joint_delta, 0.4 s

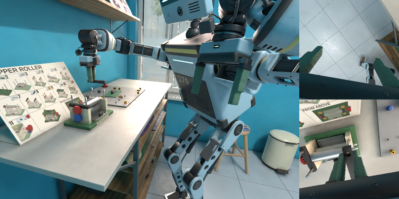R joints 128 34 -89 82 -83 97 86, 582 -208 193, -1 0 -100, -62 -78 1, 17. L joints 140 85 -78 132 103 -109 48, 350 394 267, 19 8 -98, 1 -100 -8, 110. Torso joints 384. Base. Camera 643 670 370, -39 -86 -32, -91 40 4

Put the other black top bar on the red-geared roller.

R481505494514488481512484 B500500500
